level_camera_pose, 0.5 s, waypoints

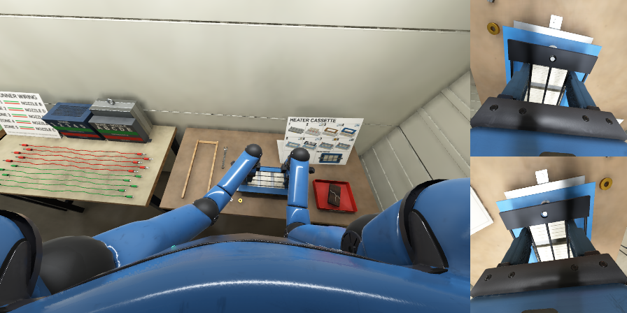R 279 795 363, 0 100 0, -9 0 -100, 62. L 80 796 380, 0 100 -1, 8 1 100, 62. Base. Camera 893, 0 85 53, 100 0 0
R570699341500600500491500400062 L520699345500600499508501600062 B500500500

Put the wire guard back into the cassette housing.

R570703341500600500491500400050 L520703345500600500509500600050
